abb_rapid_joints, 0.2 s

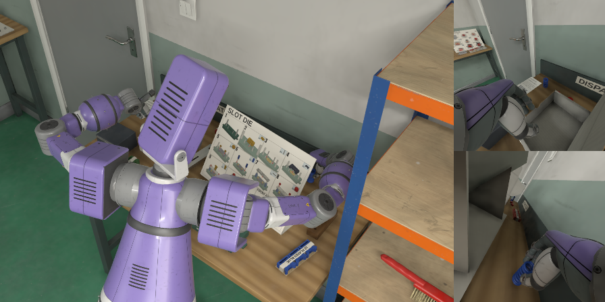R joints 75 41 -40 46 103 -58 -70, 637 -316 55, 16 18 -97, 65 72 25, 21, tips 15 27 124, 24 62 126, 6 63 124, -10 43 56. L joints 94 64 -72 99 49 -64 97, 605 327 173, 27 -36 -90, -69 -72 8, 29, tips 15 -25 125, 24 -69 125, 6 -69 125, -10 -40 66. Torso joints 441. Base. Camera -763 -466 1398, 70 25 -67, 33 -95 -1
T_ROB_R: MoveAbsJ [75.5,41.0,-40.5,46.0,103.0,-58.5,-70.3], vmax, fine, tool0;
T_ROB_R: g_MoveTo 20.6;
T_ROB_R: Set_thumb [15.3,27.0,124.3];
T_ROB_R: Set_index [24.1,61.8,125.5];
T_ROB_R: Set_middle [6.3,63.3,124.5];
T_ROB_R: Set_ring [-10.1,43.0,55.8];
T_ROB_L: MoveAbsJ [93.7,64.4,-72.3,98.8,49.3,-63.5,97.0], vmax, fine, tool0;
T_ROB_L: g_MoveTo 28.6;
T_ROB_L: Set_thumb [14.8,-25.1,124.6];
T_ROB_L: Set_index [23.7,-68.9,125.4];
T_ROB_L: Set_middle [6.3,-68.6,125.2];
T_ROB_L: Set_ring [-9.9,-40.4,65.8];
Set_torso [440.6];
Set_base [0.0,0.0,0.0];

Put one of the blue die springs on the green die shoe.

T_ROB_R: MoveAbsJ [75.5,41.4,-40.5,46.8,102.9,-58.6,-69.6], vmax, fine, tool0;
T_ROB_R: g_MoveTo 5.8;
T_ROB_R: Set_thumb [17.4,39.6,121.2];
T_ROB_R: Set_index [22.1,52.8,123.5];
T_ROB_R: Set_middle [6.1,60.5,124.0];
T_ROB_R: Set_ring [-10.1,43.0,55.9];
T_ROB_L: g_MoveTo 28.2;
T_ROB_L: Set_thumb [14.6,-25.6,124.4];
T_ROB_L: Set_index [23.7,-69.1,125.5];
T_ROB_L: Set_middle [6.3,-68.7,125.2];
T_ROB_L: Set_ring [-9.9,-40.5,65.3];
Set_base [-0.1,0.2,0.0];
